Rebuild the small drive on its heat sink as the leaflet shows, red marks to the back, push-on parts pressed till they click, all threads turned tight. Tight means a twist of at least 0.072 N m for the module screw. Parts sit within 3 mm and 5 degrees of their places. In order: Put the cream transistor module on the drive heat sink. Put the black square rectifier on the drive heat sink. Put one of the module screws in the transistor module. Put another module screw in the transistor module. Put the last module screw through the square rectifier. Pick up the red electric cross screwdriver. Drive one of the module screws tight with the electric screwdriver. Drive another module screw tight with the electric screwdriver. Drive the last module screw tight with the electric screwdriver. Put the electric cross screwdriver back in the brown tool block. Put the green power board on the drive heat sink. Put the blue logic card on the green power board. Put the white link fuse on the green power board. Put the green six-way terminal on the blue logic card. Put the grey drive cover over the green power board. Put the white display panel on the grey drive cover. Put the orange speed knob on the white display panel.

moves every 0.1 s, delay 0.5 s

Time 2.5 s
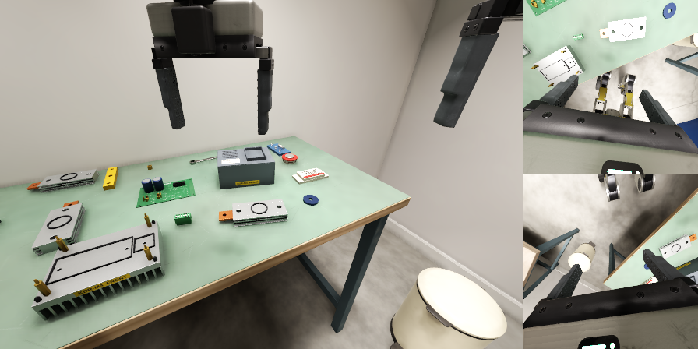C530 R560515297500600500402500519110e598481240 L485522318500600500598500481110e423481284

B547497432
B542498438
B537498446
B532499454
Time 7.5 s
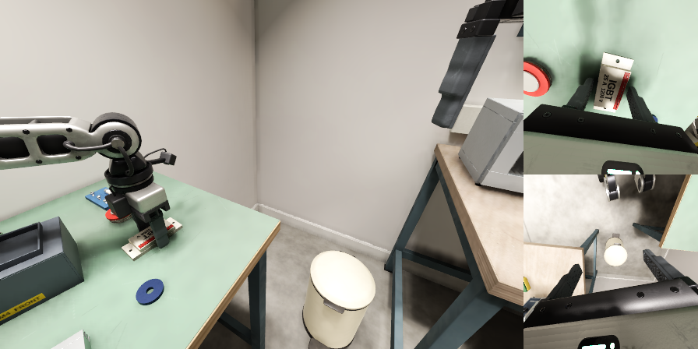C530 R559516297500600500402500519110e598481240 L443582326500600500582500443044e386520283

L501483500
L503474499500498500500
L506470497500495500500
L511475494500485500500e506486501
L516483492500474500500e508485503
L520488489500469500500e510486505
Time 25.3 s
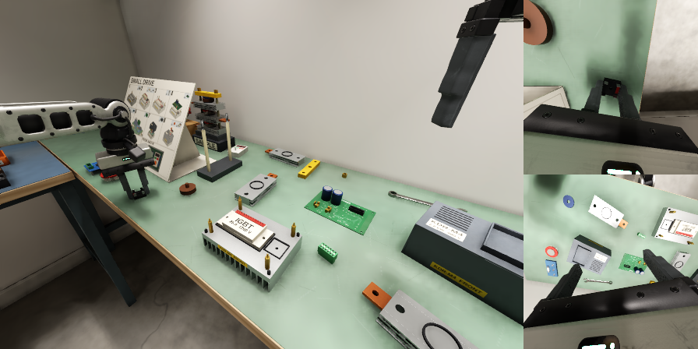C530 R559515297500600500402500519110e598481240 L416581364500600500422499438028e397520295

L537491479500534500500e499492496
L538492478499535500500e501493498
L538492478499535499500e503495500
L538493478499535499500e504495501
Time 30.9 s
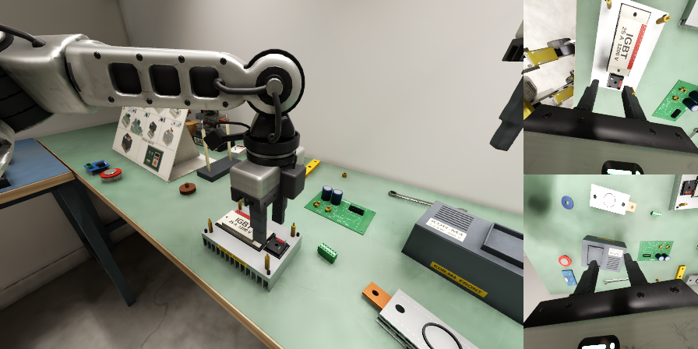C530 R578526301500600500417500556021e609490238 L498560309500600500559500581042e423506305

R546526510500528500500 L451491483
R547526510500528499500e508518504 L454492485e463515466
R547526510501528499500e507518506 L459493487
R547526509500528499500e506519508 L466494489
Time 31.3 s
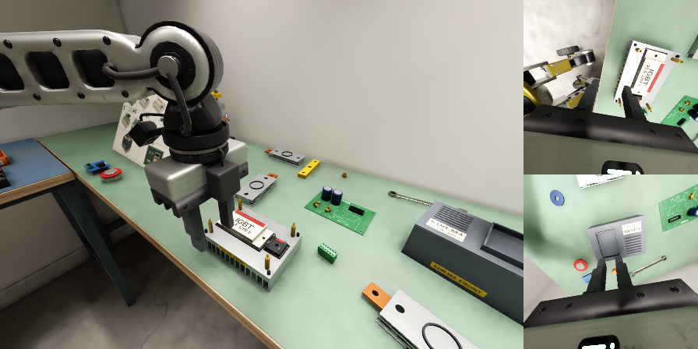C530 R598537306500600500447500585018e616500238 L477556302500600500559499581042e403509295

R546525510500528500500 L473495491
R546525511501528500500 L482497494
R546525510501528499500e500516519 L488498496
R543523509500526499500
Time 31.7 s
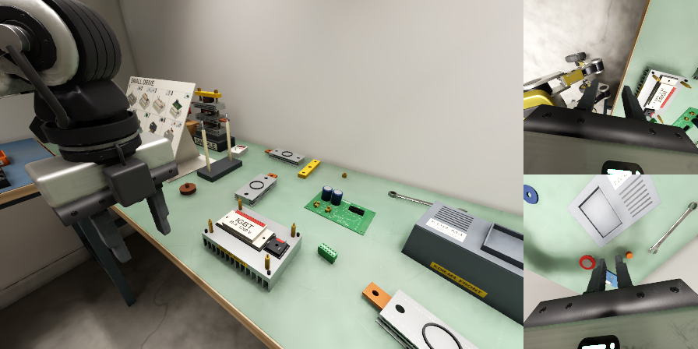C530 R618548310500600500487500599018e620507239 L457553295501600500559499581042e386516281

R537522508500523499500
R527520507501517499500
R517519506501510500500
R508515503500505500500
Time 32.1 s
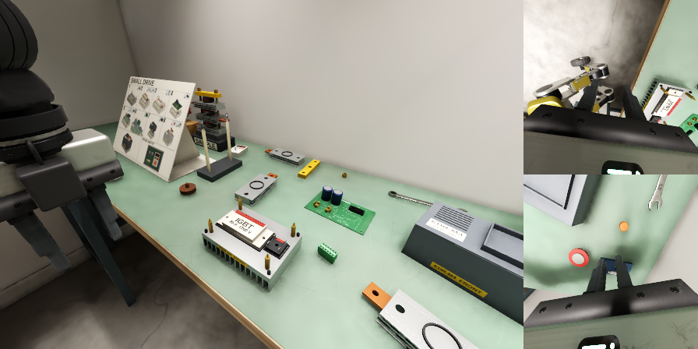C530 R638559314499600500528500596018e620514246 L447551292500600500559500581042e381520274

R502511502
R500506501
hold
hold
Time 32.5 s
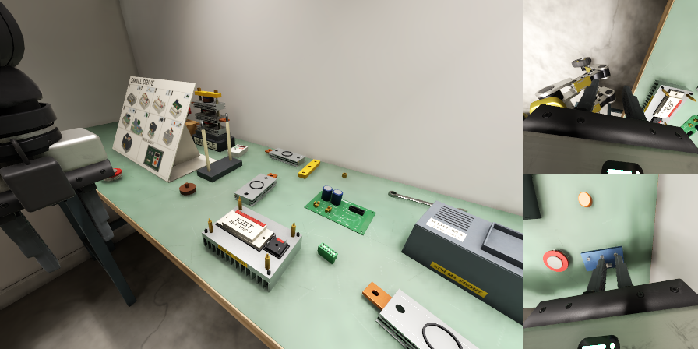C530 R652568317500600500556500583018e618519253 L446551292500600500559500581042e381521274

hold
R499505500
R498510500
R498513500
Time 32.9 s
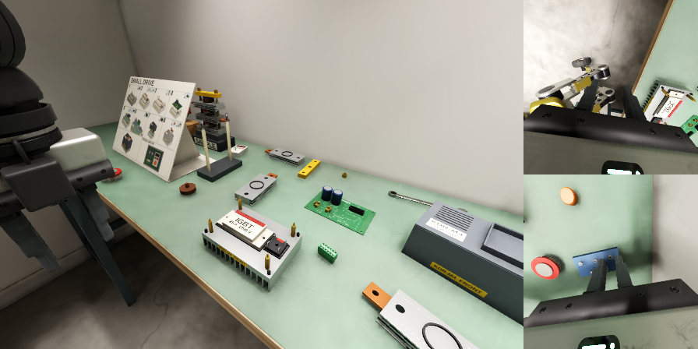C530 R653572317500600500558500581018e618520254 L446551292500600500559500581042e381520274

R499511500
R499509500
R500507500
hold
hold
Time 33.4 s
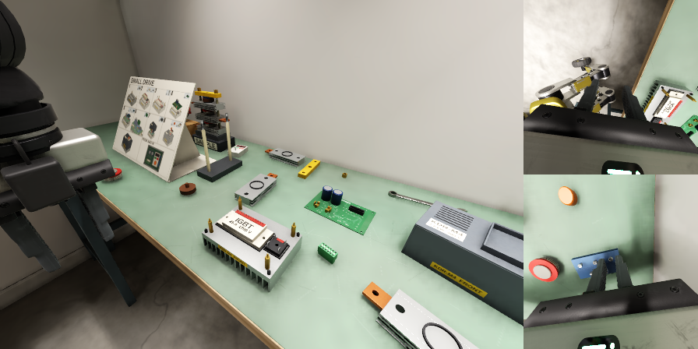C530 R653575317500600500558500581018e619521254 L446551292500600500559500581042e381520274

R500500500500500500482
hold
hold
hold
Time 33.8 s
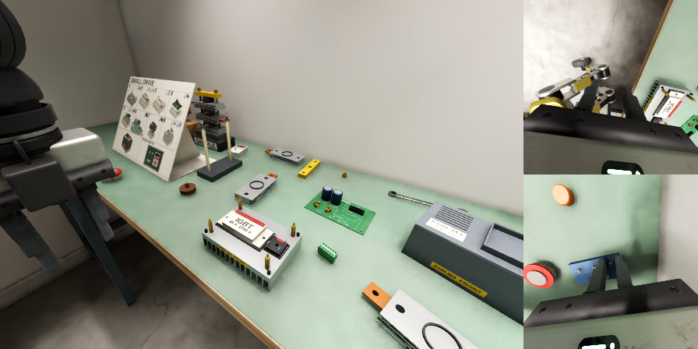C530 R652579317500600500558500581018e619523253 L446551292500600500559500581042e381520274

hold
hold
R500491500
R499481500
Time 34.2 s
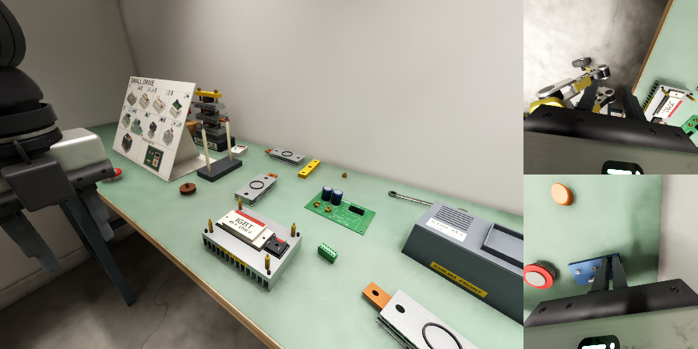C530 R652579317500600500558500581008e619523253 L446551292500600500559500581042e381520274

R493472500
R484470501
R469475503
R456484504
R449488503e501487488
R447488504e498487493
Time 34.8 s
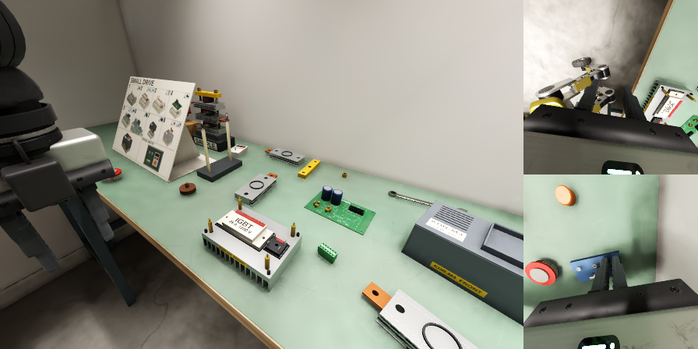C530 R652574317500600500558500581008e619520253 L446551292500600500559500581042e381520274

R446488504e497489498
R447489504e495490502
R447489504e493489505
R448489504e491488508
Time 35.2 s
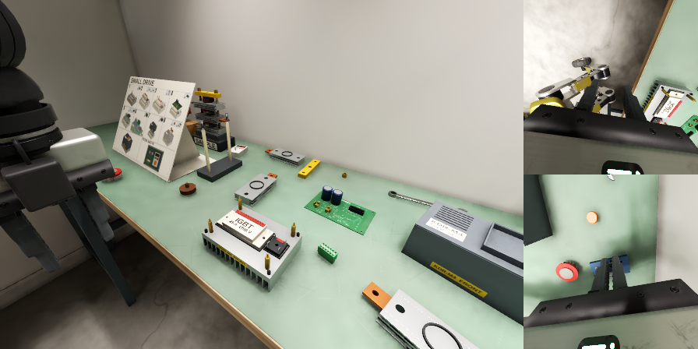C530 R638564319501600500558500581008e619514248 L446551292500600500559500581042e381520274

R447488505
R448488505
R447489504
R448489504
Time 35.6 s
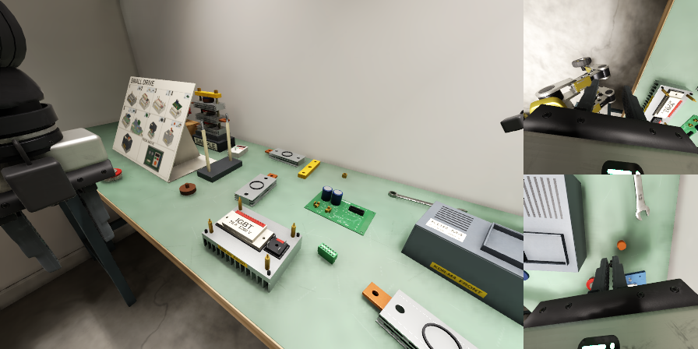C530 R615559320501600500558500581008e617510249 L446551292500600500559500581042e381521274

R447491504e480486516
R447493505e477485517
R447495505
R447497504
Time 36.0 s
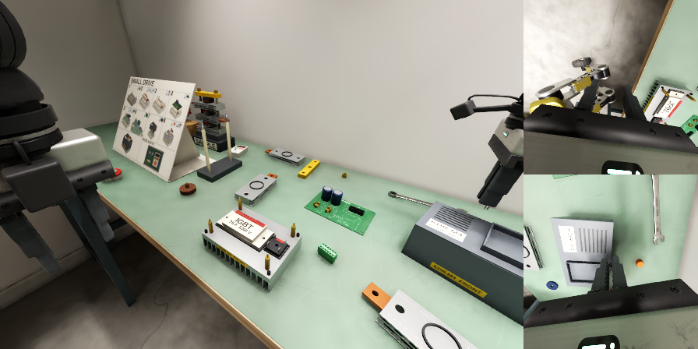C530 R589554322501600500558500581008e612505254 L446551292500600500559500581042e381521274

R446500504500501501500
R446502504
R447504504e467493519
R447506505
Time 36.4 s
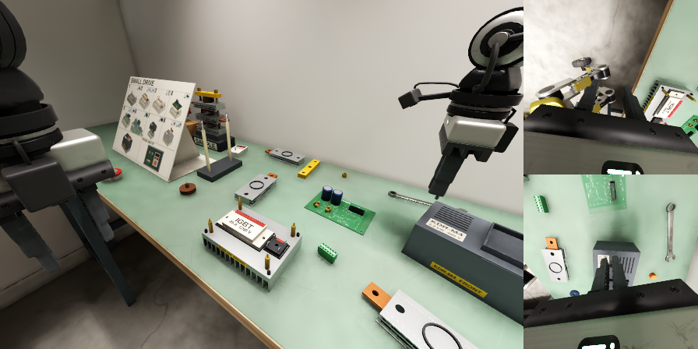C530 R570551324501600500558500581008e602499262 L446551292500600500559500581042e381520274

R447506505
R447506505
R447506504
R447507504
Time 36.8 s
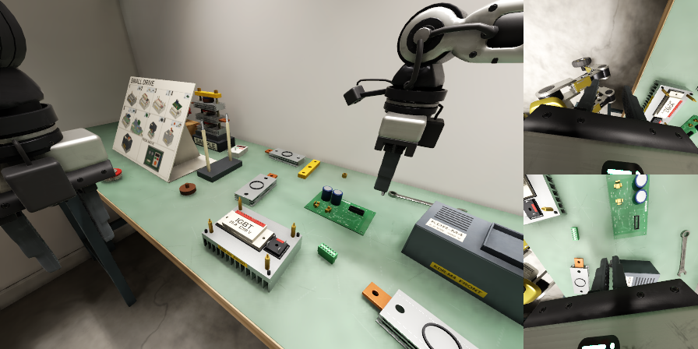C530 R547551325500600499559500581008e590496270 L446551292500600500559500581042e381521274

R446506504
R447506504
R447506504e451508508
R448506504
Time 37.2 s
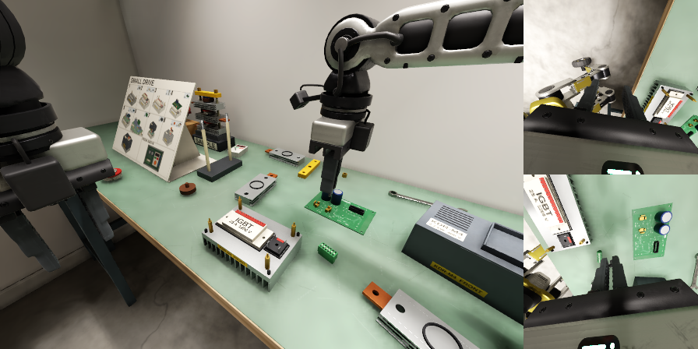C530 R524553327500600499559500581008e573496278 L446551292500600500559500581042e381520274

R452508504
R459510503
R474517503
R489521501
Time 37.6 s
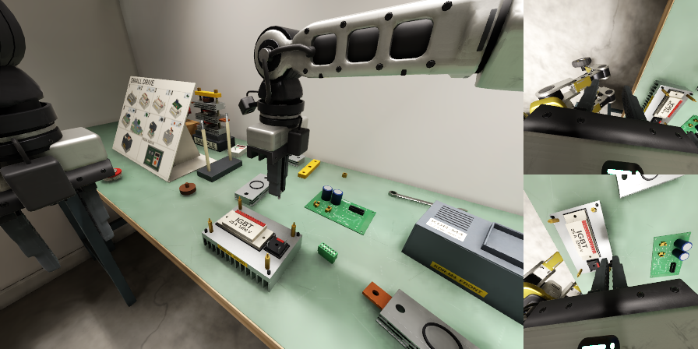C530 R501556329500600499559501581008e554499283 L446551292500600500559500581042e381520274

R498519501 L500500500
R500513501
R500507500
hold
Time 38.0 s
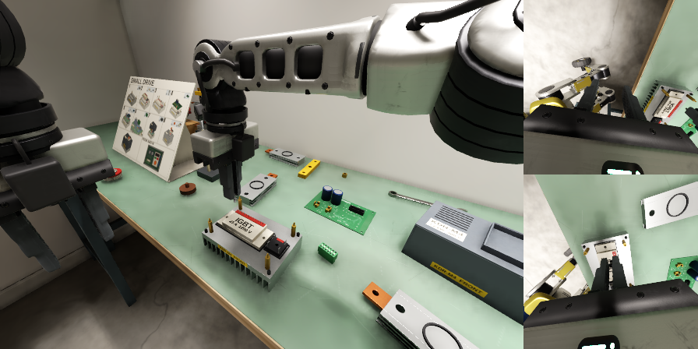C530 R482560330500600499559501581008e537506285 L446551292500600500559500581042e381520274

hold
R501502500
R501505500
R501506500
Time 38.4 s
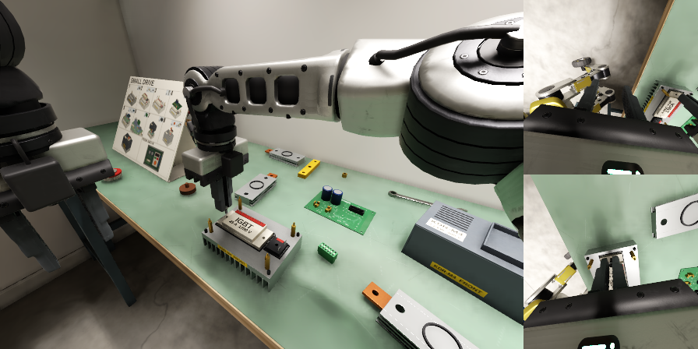C530 R480567331500600499559501581008e537509286 L446551292500600500559500581042e381521274

R500504500
R500502500
hold
hold
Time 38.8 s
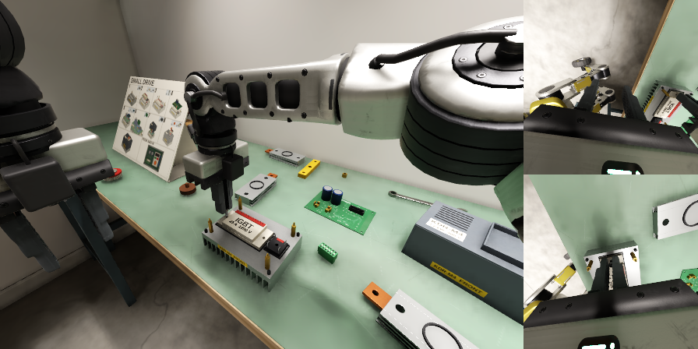C530 R481568331500600500559500581008e537509286 L446551292500600500559500581042e381521274

hold
R500503500
R500506500
R500505500
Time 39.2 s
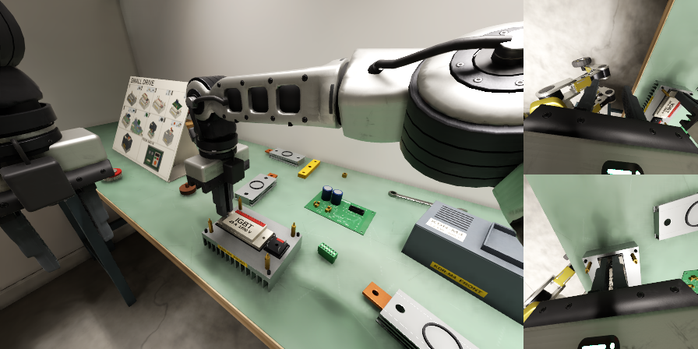C530 R481569331500600500559500581008e537509286 L446551292500600500559500581042e381521274

hold
hold
R500500500500500500510
hold
hold
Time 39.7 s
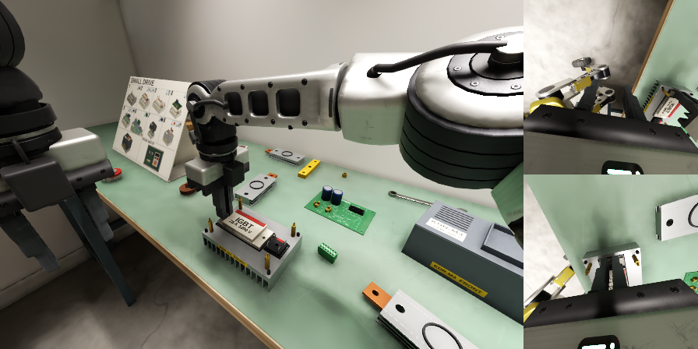C530 R481571331500600500559500581008e538510286 L446551292500600500559500581042e381521274

hold
hold
hold
R500491500
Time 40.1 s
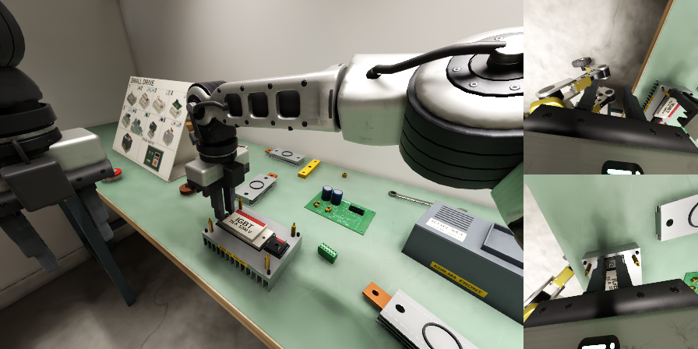C530 R481571331500600500559500581018e538510286 L446551292500600500559500581042e381521274

R502481499
R513476498
R527478497
R541485495
R550492493e549481494
R554495493e550484491
R554496493e549488489
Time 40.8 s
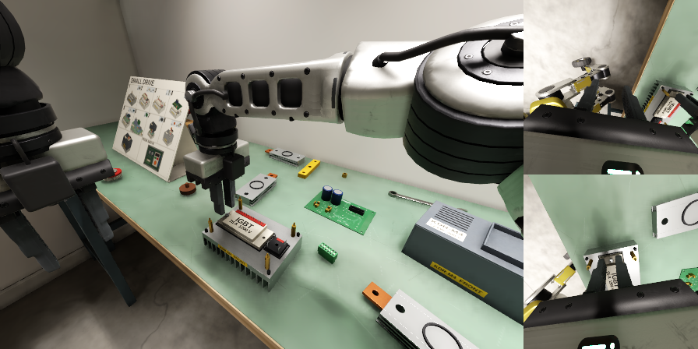C530 R483565330500600500559500581018e540507286 L446551292500600500559500581042e381521274

R555496493e548492487
R555496493e546494485
R555495494e543497483
R554496494e541499481
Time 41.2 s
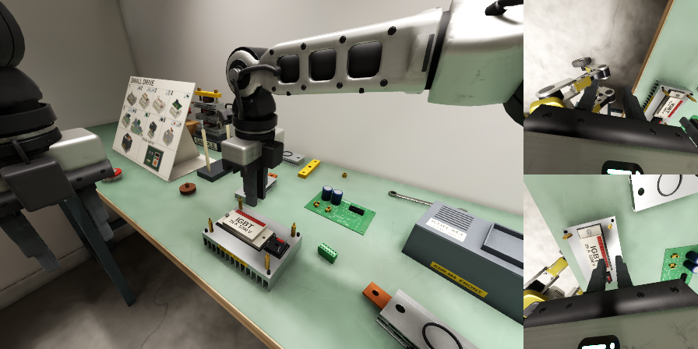C530 R502560328500600500559500581018e559499283 L446551292500600500559500581042e381521274

R554496493e539501479
R554496493e537503478
R555495493e535504477
R554495493e533505476
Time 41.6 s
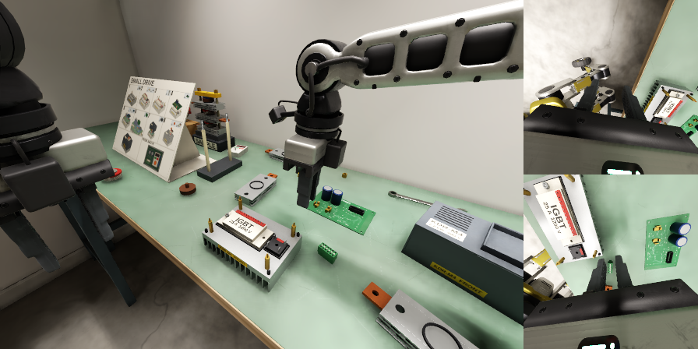C530 R526558325500600500559500581018e579496276 L446551292500600500559500581042e381521274

R554496493e530507476
R554496493e527508476
R555496494
R554496494
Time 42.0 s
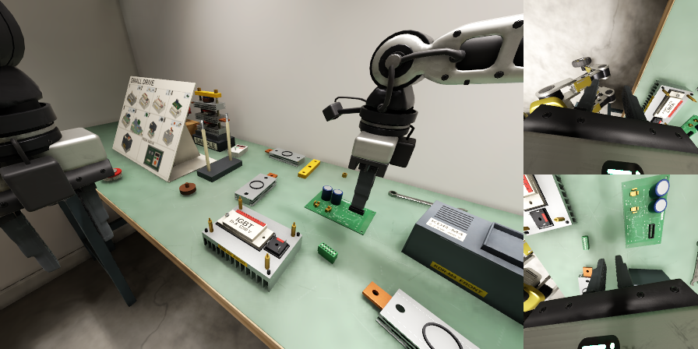C530 R549556322499600500559500581018e596497267 L446551292500600500559500581042e381521274

R554496493
R554497493500499499500
R555499493e514508481
R555502494
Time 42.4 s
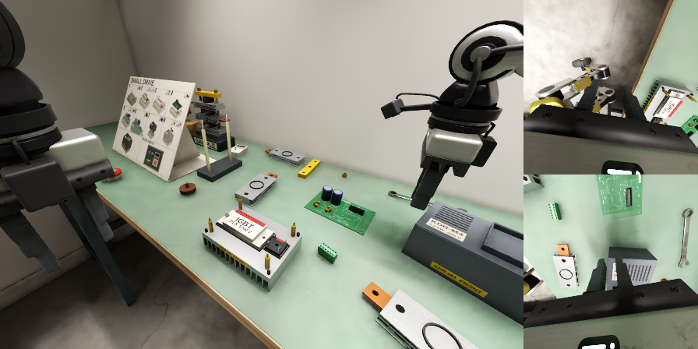C530 R572555319499600500559500581018e608501256 L446551292500600500559500581042e381521274

R554505493
R554508493
R553511493
R552514494
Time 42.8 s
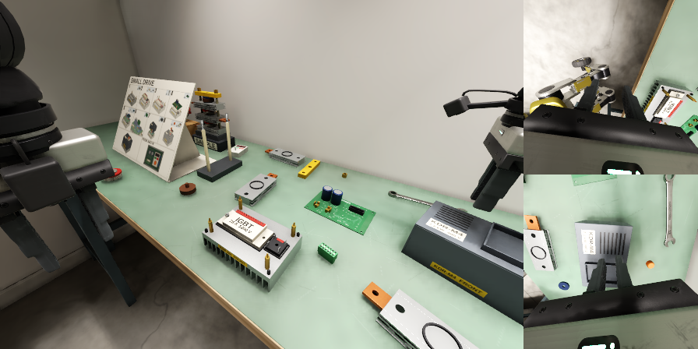C530 R596553316500600500558500581018e616506247 L446551292500600500559500581042e381521274

R552516494
R551517494e503508499
R547517495
R542516495
